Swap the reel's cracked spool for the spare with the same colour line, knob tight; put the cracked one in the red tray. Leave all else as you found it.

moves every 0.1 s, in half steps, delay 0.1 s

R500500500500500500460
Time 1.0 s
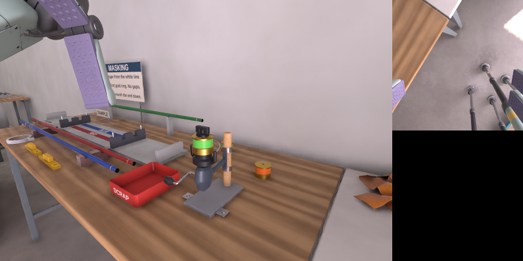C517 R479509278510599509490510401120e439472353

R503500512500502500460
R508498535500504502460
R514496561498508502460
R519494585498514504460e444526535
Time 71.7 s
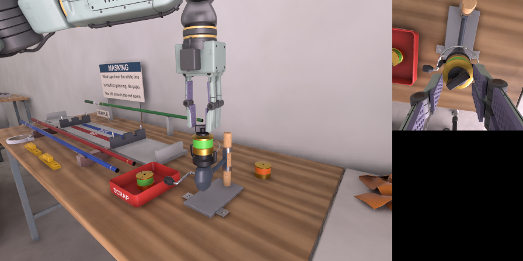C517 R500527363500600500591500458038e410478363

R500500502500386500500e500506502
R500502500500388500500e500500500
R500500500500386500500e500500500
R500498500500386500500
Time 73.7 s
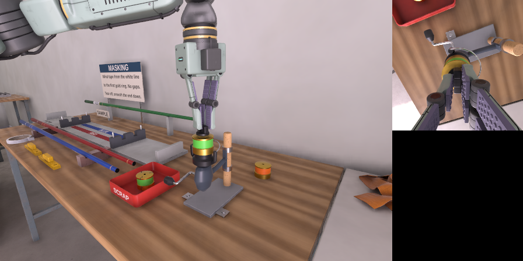C517 R500527363500600500591500541010e410479363

R500498500500612500500
R500498498500612500500
R500498498500612500500
R498498500500610500500e502512504
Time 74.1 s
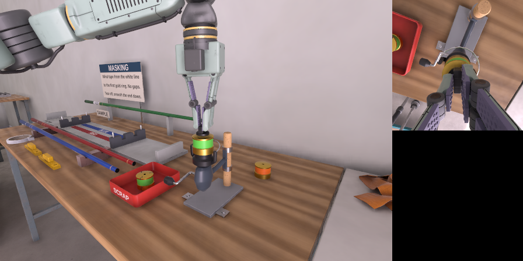C517 R500527363500600500586500449010e412487366

R498498500500610500500e498500500
R498498500500610500500
R498498500500610500500e498498500
R498498500500608500500e498492498
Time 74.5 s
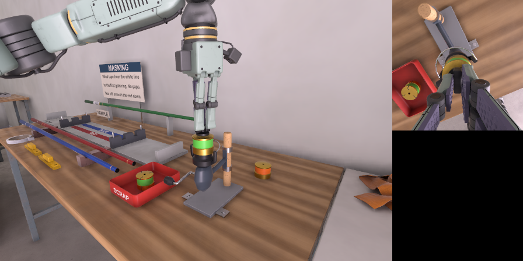C517 R500527363500600500529500404010e412488366

R498498500500612500500
R498498500500610500500e500500500
R498498500500608500500e496492498
R498498500502610500500
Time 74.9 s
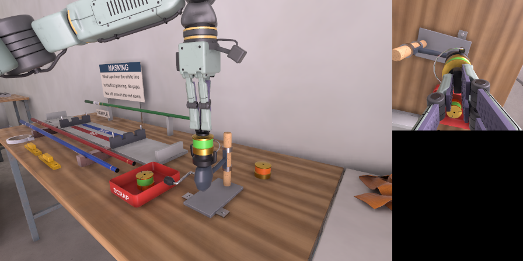C517 R500527363500600500440500420010e412487366

R498498500502612500500e498498500
R498500500500612500500e498492498
R498498500500612500500
R500498500500612500500e500494498
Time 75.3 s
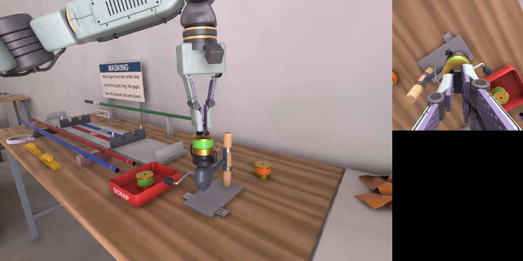C517 R500527363500600500400500492010e412488366

R500498500502612500500
R500500500502610500500
R500500502500610500500e500494498
R500498500500608500500
